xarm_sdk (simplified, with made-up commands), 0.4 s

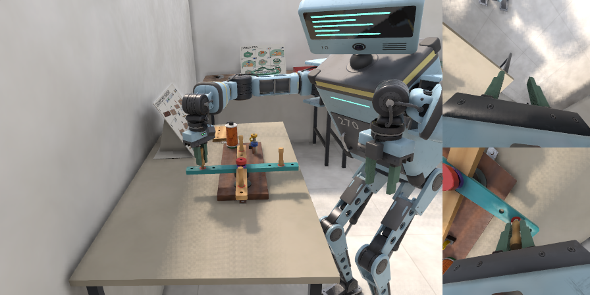R 648 -212 127, 0 1 -100, 94 35 0, 17. L 414 332 211, 0 1 -100, 0 100 1, 48. Base. Camera 1037 789 617, -39 -84 -38, -89 45 -7
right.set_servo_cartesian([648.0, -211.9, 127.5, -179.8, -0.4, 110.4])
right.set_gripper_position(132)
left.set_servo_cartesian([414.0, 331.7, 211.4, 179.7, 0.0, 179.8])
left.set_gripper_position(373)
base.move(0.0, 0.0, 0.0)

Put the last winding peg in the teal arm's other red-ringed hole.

right.set_servo_cartesian([648.2, -212.1, 117.0, -179.9, -0.4, 110.4])
right.set_gripper_position(8)
left.set_servo_cartesian([414.1, 331.6, 211.4, 179.7, 0.0, 179.8])
base.move(0.1, 0.2, 0.0)
